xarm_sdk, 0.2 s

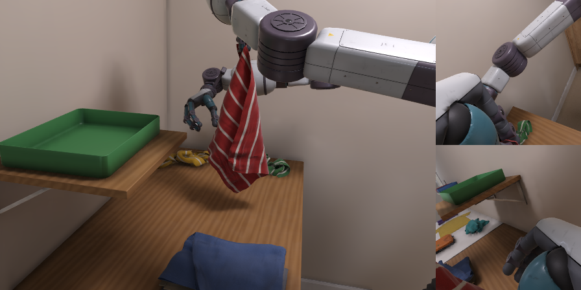R 798 -314 282, -51 61 -61, 77 64 0, 44, tips 21 26 153, 30 90 155, 6 90 154. L 660 -250 572, 0 0 -100, 58 82 0, 0, tips 20 -46 153, 30 -61 154, 6 -61 154. Base. Camera 468 974 669, 20 -92 -33, -97 -23 4
right.set_servo_cartesian([797.6, -314.5, 281.6, -179.9, -52.5, 129.7])
right.set_gripper_position(312)
right.move_thumb(21.2, 25.8, 153.2)
right.move_index(29.6, 90.1, 154.7)
right.move_middle(5.8, 89.7, 154.4)
left.set_servo_cartesian([660.3, -249.7, 572.0, -180.0, -0.2, 144.9])
left.set_gripper_position(0)
left.move_thumb(19.6, -46.5, 153.4)
left.move_index(29.8, -60.8, 154.3)
left.move_middle(6.2, -61.0, 154.5)
base.move(0.0, 0.0, 0.0)

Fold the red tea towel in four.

right.move_thumb(21.7, 25.8, 152.6)
right.move_index(29.5, 90.1, 154.7)
right.move_middle(5.8, 89.8, 154.4)
left.set_servo_cartesian([660.0, -248.7, 572.0, -180.4, 0.0, 143.9])
left.move_thumb(22.9, -63.2, 147.9)
left.move_index(29.1, -50.8, 150.0)
left.move_middle(6.7, -55.8, 151.6)
